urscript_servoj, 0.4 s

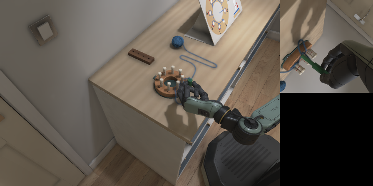R joints -86 -9 106 -85 -81 -12, 360 302 924, 85 -52 -1, 52 85 -9, 12, tips 19 40 148, 31 72 149, 8 70 150, -13 51 68. Torso joints 643. Base. Camera 34 712 1539, 54 -30 -79, -58 -81 -9
servoj([-1.5045, -0.1499, 1.8520, -1.4867, -1.4212, -0.2122])
rq_move(229)
set_thumb([0.019, 0.040, 0.148])
set_index([0.031, 0.072, 0.149])
set_middle([0.008, 0.070, 0.150])
set_ring([-0.013, 0.051, 0.068])
set_torso([0.643])
set_base([0.000, 0.000, 0.0000])

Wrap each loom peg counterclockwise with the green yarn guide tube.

servoj([-1.3366, -0.2015, 1.9042, -1.4659, -1.2572, -0.2310])
rq_move(255)
set_thumb([0.020, 0.057, 0.143])
set_index([0.030, 0.065, 0.147])
set_middle([0.008, 0.061, 0.146])
